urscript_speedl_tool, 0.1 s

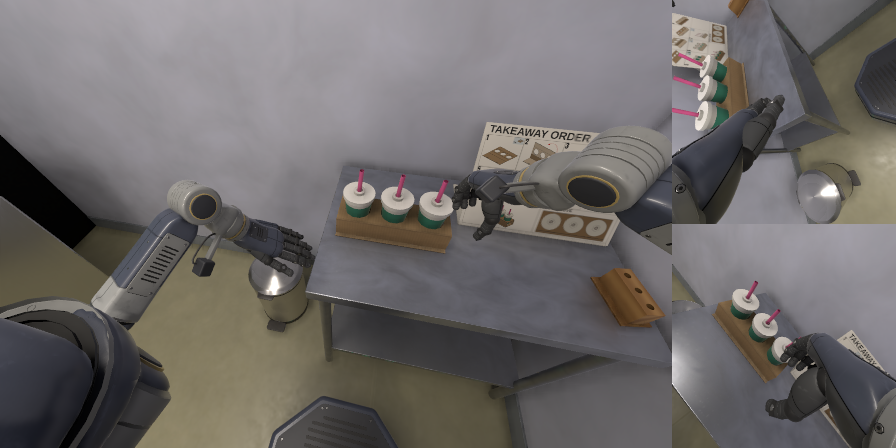R 252 382 334, 0 100 2, -16 -2 99, 60, tips 15 9 124, 21 84 125, 4 85 126, -13 85 122, -28 87 109. L -166 545 339, -19 97 15, -98 -19 -5, 29, tips 56 -104 74, 27 -143 97, 5 -153 101, -18 -145 97, -40 -123 85. Base. Camera 647, 0 77 64, 100 0 0

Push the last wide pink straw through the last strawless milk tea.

halt
